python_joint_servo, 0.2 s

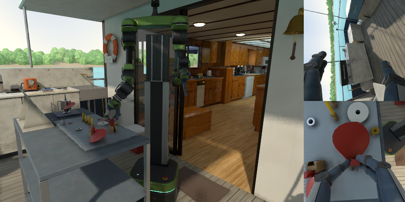R joints -17 27 59 -44 -77 -128, 614 -163 96, -20 -28 -94, -81 58 0, 13, tips 0 -17 145, 12 13 146, -12 14 146. L joints 13 -14 140 0 -98 0, 496 313 331, 91 20 -37, -36 -8 -93, 126, tips 0 75 145, 12 -74 147, -12 -74 147. Torso joints 798. Base. Camera 1697 361 456, -96 -22 -20, -23 97 0
right.servo_j([-0.302, 0.476, 1.032, -0.761, -1.347, -2.234])
right.gripper.move(0.013)
right.move_thumb(0.000, -0.017, 0.145)
right.move_index(0.012, 0.013, 0.146)
right.move_middle(-0.012, 0.014, 0.146)
left.servo_j([0.218, -0.250, 2.450, -0.002, -1.703, -0.001])
left.gripper.move(0.126)
left.move_thumb(0.000, 0.075, 0.145)
left.move_index(0.012, -0.074, 0.147)
left.move_middle(-0.012, -0.074, 0.147)
torso.move(0.798)
base.move(0.000, 0.000, 0.000)

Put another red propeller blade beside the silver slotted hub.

right.servo_j([-0.301, 0.465, 1.131, -0.749, -1.413, -2.298])
right.gripper.move(0.000)
right.move_thumb(0.000, -0.005, 0.141)
right.move_index(0.012, 0.005, 0.143)
right.move_middle(-0.012, 0.005, 0.142)
